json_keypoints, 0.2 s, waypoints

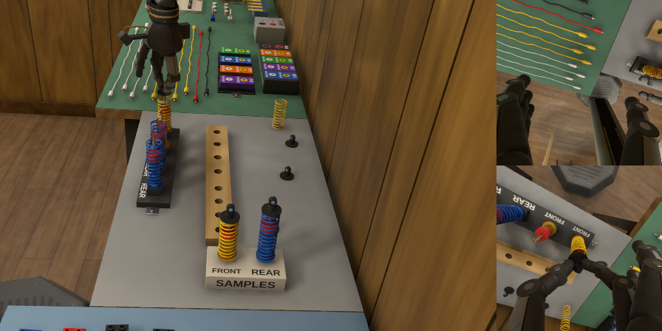R 450 30 964, -1 4 -100, -32 95 4, 8, tips 0 -16 145, 23 78 145, 0 10 146, -23 78 145. L 445 276 1079, 0 0 -100, 0 -100 0, 126, tips 0 76 145, 23 -74 147, 0 -74 147, -23 -74 147. Base. Camera 312 -1001 1451, 27 79 -55, 96 -27 8
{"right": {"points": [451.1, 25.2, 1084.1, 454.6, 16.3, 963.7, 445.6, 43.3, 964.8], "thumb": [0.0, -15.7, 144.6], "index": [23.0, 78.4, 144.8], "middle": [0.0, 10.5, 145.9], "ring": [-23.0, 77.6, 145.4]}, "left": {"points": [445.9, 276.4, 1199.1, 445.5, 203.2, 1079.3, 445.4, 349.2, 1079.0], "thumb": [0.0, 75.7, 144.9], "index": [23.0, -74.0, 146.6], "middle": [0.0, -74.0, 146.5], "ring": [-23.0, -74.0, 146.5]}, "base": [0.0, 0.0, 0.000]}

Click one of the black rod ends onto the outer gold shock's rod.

{"right": {"points": [451.5, 24.4, 1074.1, 453.3, 20.3, 953.8, 447.0, 39.3, 954.7], "thumb": [0.0, -10.0, 142.1], "index": [23.0, 78.0, 145.0], "middle": [0.0, 1.6, 142.5], "ring": [-23.0, 77.5, 145.5]}, "left": {"points": [445.7, 275.7, 1199.6, 445.5, 202.5, 1079.7, 445.3, 348.6, 1079.6]}, "base": [-0.3, -0.3, 0.000]}
